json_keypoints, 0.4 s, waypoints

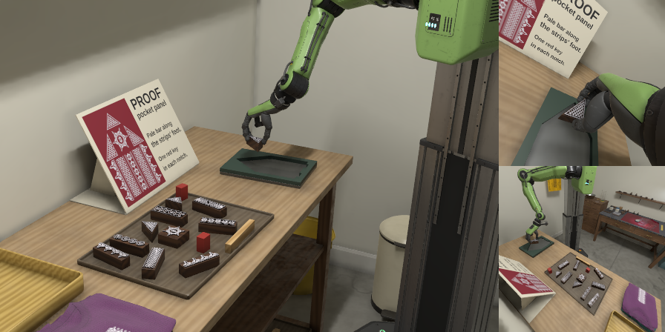R 183 -562 111, 2 -4 -100, 28 -96 4, 37, tips 15 22 125, 25 75 126, 6 72 125, -10 42 56. Base. Camera 1567 895 854, -63 -68 -39, -74 67 3
{"arm": {"points": [181.2, -556.6, 231.0, 175.4, -534.2, 109.9, 191.6, -588.8, 112.4], "thumb": [14.7, 21.5, 124.5], "index": [25.0, 74.9, 125.7], "middle": [5.9, 72.2, 124.9], "ring": [-10.0, 42.0, 55.8]}, "base": [0.0, 0.0, 0.000]}

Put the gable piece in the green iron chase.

{"arm": {"points": [184.3, -551.4, 221.9, 180.2, -536.6, 101.0, 192.2, -577.1, 103.0], "thumb": [15.2, 30.3, 123.2], "index": [23.4, 68.6, 124.7], "middle": [6.5, 69.5, 124.1], "ring": [-10.0, 41.6, 56.5]}, "base": [0.0, 0.0, -0.001]}
